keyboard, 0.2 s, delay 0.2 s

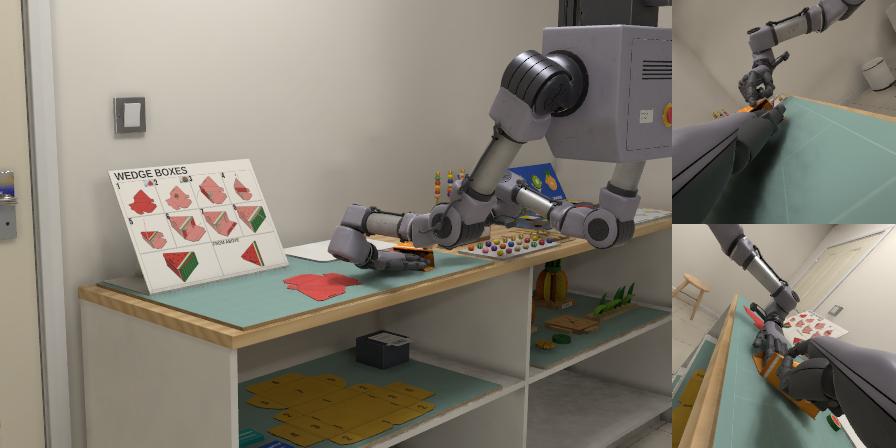R 277 462 2252, -44 89 -8, -83 -44 -33, 0, tips 33 78 95, 27 113 120, 5 40 64, -11 37 59, -27 36 54. L 164 531 2162, 30 91 29, -67 42 -62, 30, tips 56 -104 74, 30 -143 97, 5 -153 102, -20 -142 101, -44 -121 86. Base. Camera 1297, 0 17 99, 100 0 0

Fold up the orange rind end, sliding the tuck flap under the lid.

R> a2 f2 s4 i1 e1 j2 index 0 -1 1 L> a2 s3 little 0 -1 -1
